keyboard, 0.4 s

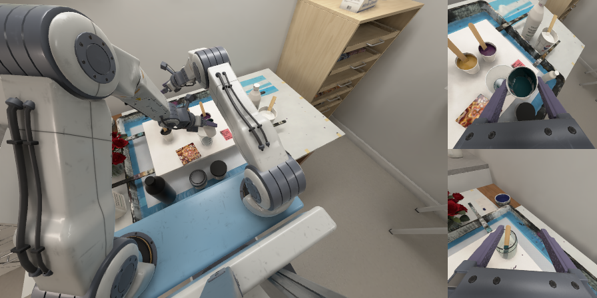R -341 512 692, -80 54 27, 32 0 95, 80. L -71 529 459, 44 75 49, 89 -34 -28, 59. Camera 814, 0 85 53, 100 0 0

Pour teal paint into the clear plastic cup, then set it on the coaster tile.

L> a32 r6 s11 i10 e11 j5 x1
